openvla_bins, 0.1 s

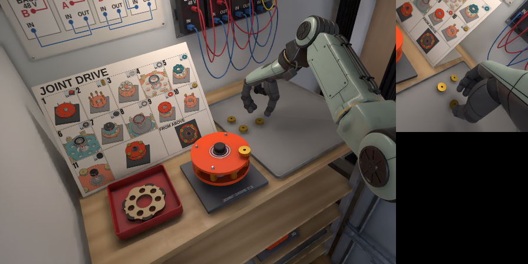R 189 -71 761, 12 78 62, -75 -34 57, 32, tips 19 31 149, 30 82 150, 8 82 150, -13 49 80. Base. Camera 504, -11 -78 -62

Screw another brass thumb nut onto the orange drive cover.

129 129 131 127 125 125 72 128 128 128 128 128 128 128 128 128 128 128 128 128 128 128
